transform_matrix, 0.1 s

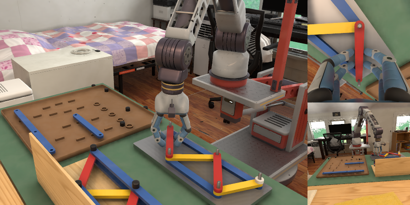R 864 235 42, 1 0 -100, 76 -65 1, 23, tips 18 -18 147, 18 21 147, -18 20 146, -18 -19 146. Base. Camera 1381 802 508, -57 -71 -42, -78 62 1
matrix: 0.650 0.760 0.010 0.864 0.760 -0.650 0.001 0.235 0.007 0.007 -1.000 0.042; gripper: 0.023; thumb: 0.018 -0.018 0.147; index: 0.018 0.021 0.147; middle: -0.018 0.020 0.146; ring: -0.018 -0.019 0.146
base: 0.000 0.000 0.000

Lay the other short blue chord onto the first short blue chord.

gripper: 0.029; thumb: 0.018 -0.023 0.147; index: 0.018 0.023 0.147; middle: -0.018 0.023 0.146; ring: -0.018 -0.022 0.146
